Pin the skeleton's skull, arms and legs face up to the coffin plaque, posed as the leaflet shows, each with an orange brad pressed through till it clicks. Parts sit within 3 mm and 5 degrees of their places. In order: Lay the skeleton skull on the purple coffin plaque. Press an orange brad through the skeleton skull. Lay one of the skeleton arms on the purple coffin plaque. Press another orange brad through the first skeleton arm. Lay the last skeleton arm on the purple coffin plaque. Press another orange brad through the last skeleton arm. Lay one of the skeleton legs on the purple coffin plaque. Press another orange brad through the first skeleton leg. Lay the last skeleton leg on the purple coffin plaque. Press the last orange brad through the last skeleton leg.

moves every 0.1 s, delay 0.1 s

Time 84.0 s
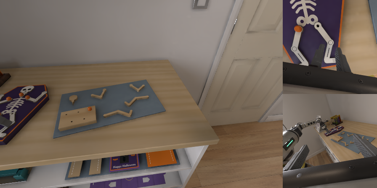C539 R572522300404507526527511596110e615570236 L387589325508596528596500474028e370535239

L539478513501497500500
L549491517501496500500
L553498518501495499500
L554499518501495499500
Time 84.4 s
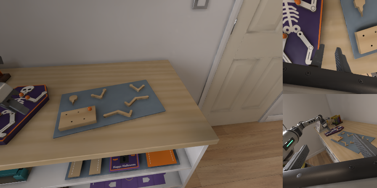C539 R572522300404507526527511596110e615570236 L405581331506595529598500478028e370534248

L554499518501495500500
L554499518501495500500
Re499500500 L554499518502495499500e516494549
L553500517502495499500
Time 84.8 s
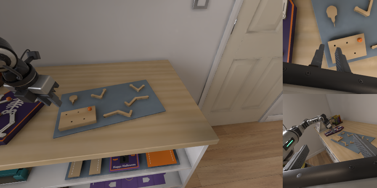C539 R572522300404507526527511596110e615570236 L425581337504595531599500485028e374533268

L548502516502495500500
L542506514501496500500
L529510510501497499500
L515513505
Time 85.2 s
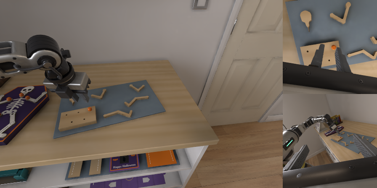C539 R572523300404507526527511596110e614570236 L448583344502594533600500492028e384531287

L505510501
L501504500
L500501500500500500500
hold
